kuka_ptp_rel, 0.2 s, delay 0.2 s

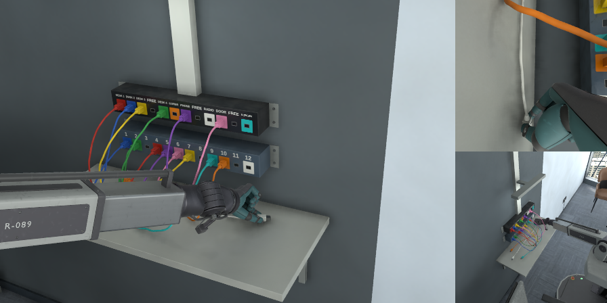R joints 22 70 177 46 -17 -109, 794 -271 15, 43 -56 -71, 83 56 6, 0, tips 16 39 121, 16 62 122, 7 33 70, -8 29 64, -17 31 57. Torso joints 688. Base. Camera -254 -810 820, 76 45 -46, 49 -87 -5

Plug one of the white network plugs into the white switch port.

PTP_REL {A1 2.11, A2 1.55, A3 -4.9, A4 3.37, A5 -8.68, A6 -6.52}
